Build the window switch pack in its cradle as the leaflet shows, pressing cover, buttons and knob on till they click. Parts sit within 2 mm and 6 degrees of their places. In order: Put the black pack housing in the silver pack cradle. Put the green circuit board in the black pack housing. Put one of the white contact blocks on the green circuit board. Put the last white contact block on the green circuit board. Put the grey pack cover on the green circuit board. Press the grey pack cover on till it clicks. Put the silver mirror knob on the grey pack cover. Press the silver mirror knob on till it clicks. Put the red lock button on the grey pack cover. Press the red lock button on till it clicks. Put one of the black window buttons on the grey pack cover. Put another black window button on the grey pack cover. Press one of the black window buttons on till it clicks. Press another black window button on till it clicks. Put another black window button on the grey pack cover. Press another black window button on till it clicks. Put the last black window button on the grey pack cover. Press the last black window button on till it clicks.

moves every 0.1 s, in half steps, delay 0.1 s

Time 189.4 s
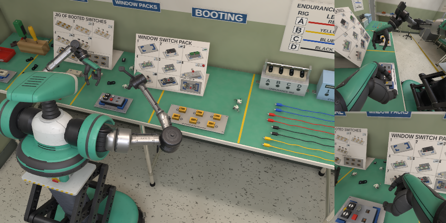C549 R434805564455587520542501591020t515522624i515571626m507544574r490540566l479539559e485788462 L377801568492574433401490501017t515476624i515431625m506457574r490460566l479461560e295796553

R497504510485504465500 L449496519484466492500
R497506510485504465500 L447498519485466490500
R497506510485506465500 L447500519485466490500
R495504509484504467500 L447502519488468489500
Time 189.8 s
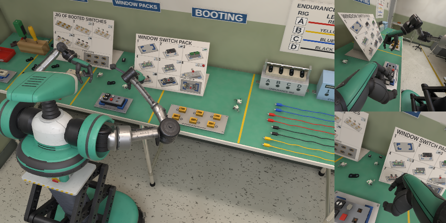C549 R435806566478597511545500589020t515522624i515571626m507544574r490540566l479539559e482789475 L368801572515566426403495477017t515476624i515431625m506457574r490460566l479461560e280799547

R495504509485504469500 L448504518489470490500
R498506508488504476500e483486545 L453504516491476491500
R499506506491504482500 L461504513492482494500
R500502504494502490500 L478502507496490495500
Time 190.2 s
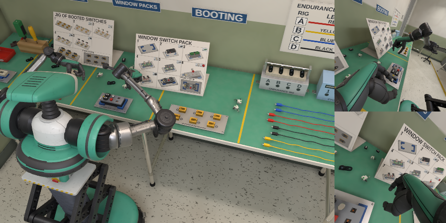C549 R435808567497600502548500588020t515522624i515571626m507544574r490540566l479539559e478787485 L358801575534559426409500458017t515476624i515431625m506457574r490460566l479461560e269801539

R500500500497500496500
hold
hold
hold
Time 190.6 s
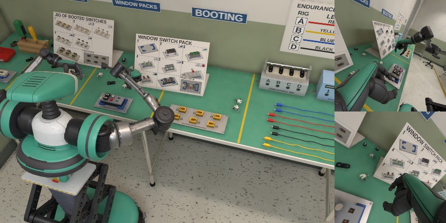C549 R435808568500600500548500588020t515522624i515571626m507544574r490540566l479539559e478787486 L357801576537557427410500455017t515476624i515431625m506457574r490460566l479461560e268801539

hold
B501503500
R500500500 B505511499
L497500501 B511523497
B516536496
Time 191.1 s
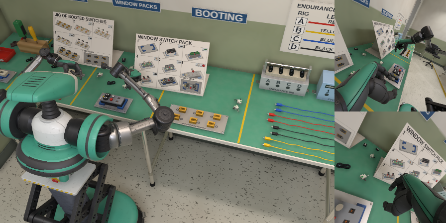C549 R434808569500600500548500588020t515522624i515571626m507544574r490540566l479539559e474787489 L355801577536558427410500456017t515476624i515431625m506457574r490460566l479461560e264801542

B521546495
B524553495
B526557494
B527559494
